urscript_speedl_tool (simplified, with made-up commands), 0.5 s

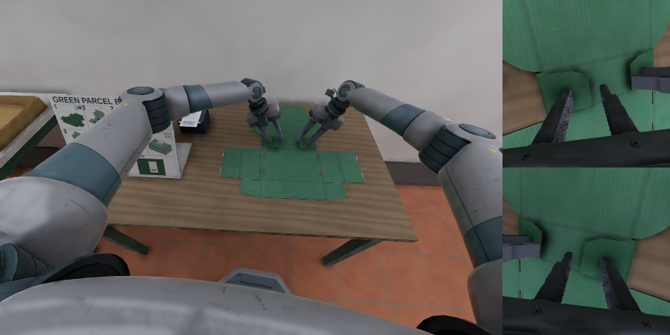R 231 614 587, -42 91 2, 90 42 -5, 45. L 107 614 594, 43 90 -2, 90 -43 -5, 45. Base. Head 9 54. Camera 646, 0 81 58, 100 0 0

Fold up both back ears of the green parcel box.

right: speedl(in_tool([-0.016, 0.022, -0.098, -0.29, 0.00, -0.01]), a=5)
right: rq_move(121)
left: speedl(in_tool([-0.017, -0.023, -0.097, 0.29, 0.00, 0.00]), a=5)
left: rq_move(121)
set_base([0.000, 0.000, 0.000])
set_head([0.00, 0.00])
